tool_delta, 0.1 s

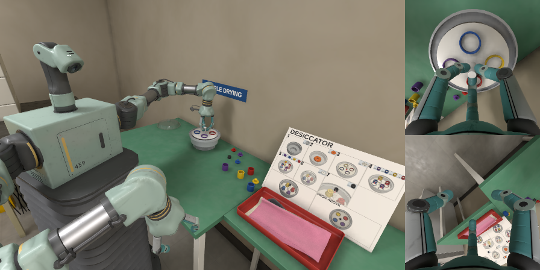R -60 480 379, 18 92 35, 44 -39 81, 80, tips 0 -48 147, 41 24 147, -42 24 147. L 30 498 1118, -5 100 -1, -35 -1 93, 10, tips 0 13 146, 11 -7 147, -11 -7 146. Base. Camera 616, 1 44 90, 100 -3 0

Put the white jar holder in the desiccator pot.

R500500500500500500501t500500500i500500500m500500500 L500500501500500500490t501486492i478511486m517510489 B500500500
